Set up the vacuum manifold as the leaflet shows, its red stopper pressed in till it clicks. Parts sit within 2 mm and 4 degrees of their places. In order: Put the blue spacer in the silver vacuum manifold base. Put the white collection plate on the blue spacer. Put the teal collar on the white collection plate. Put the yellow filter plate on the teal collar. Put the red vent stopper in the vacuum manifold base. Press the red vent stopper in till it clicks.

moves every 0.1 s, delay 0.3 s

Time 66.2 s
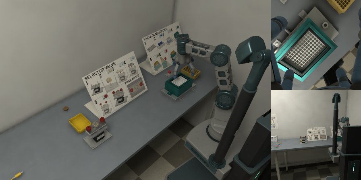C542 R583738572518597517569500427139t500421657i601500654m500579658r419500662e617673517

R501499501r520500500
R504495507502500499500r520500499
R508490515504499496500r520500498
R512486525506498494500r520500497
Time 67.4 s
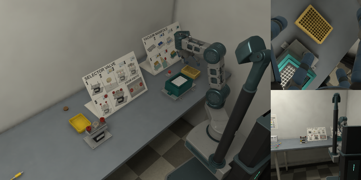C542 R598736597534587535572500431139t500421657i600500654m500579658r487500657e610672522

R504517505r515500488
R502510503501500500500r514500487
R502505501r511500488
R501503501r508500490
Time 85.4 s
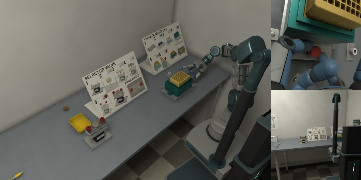C542 R598766583437577486478500597017t500480658i626500636m500516658r523500598e655684538

hold
Rt500489500m500508500
Rt500487498
Rt500489496m500508499
Rt500494499m500508499
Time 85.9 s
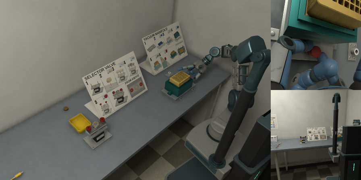C542 R598767583437577486478500597017t500480658i626500636m500516658r523500598e655684538

Rt500502501m500509500
Rt500504502
Rt500508502m500504501
Rt500504501
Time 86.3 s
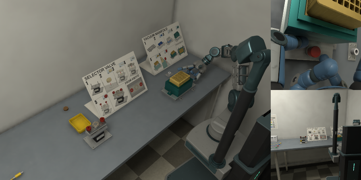C542 R598767583437577486478500597038t500468656i626500636m500525657r523500598e655684538

hold
hold
R500495500
R500490500
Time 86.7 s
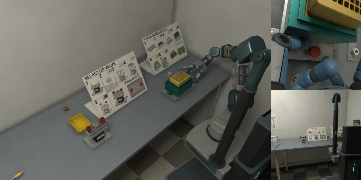C542 R598767583437577486478500597037t500474658i626500636m500530658r523500598e655684538

R500487502
R499487504
R498491508
R498495511
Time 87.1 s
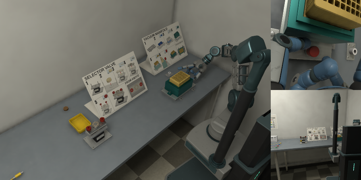C542 R598764583437577486478500597037t500474658i626500636m500530658r523500598e655683538

R498500512
R498502509
R499504505
R499506502
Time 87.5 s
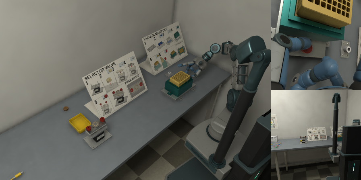C542 R598760587437577486478500597037t500474658i626500636m500530658r523500598e654685541

R499507501
R500507501
R500509501t500498500
R500510501t500496500
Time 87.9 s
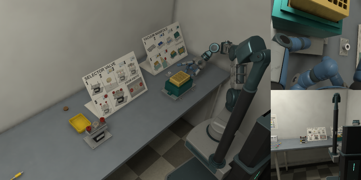C542 R597762589437576485477500597037t500475658i626500636m500530658r523500598e654686543

Rt500495501
Rt500493503
R500504502501500499500t500492505
R501497502501500498500t500490506
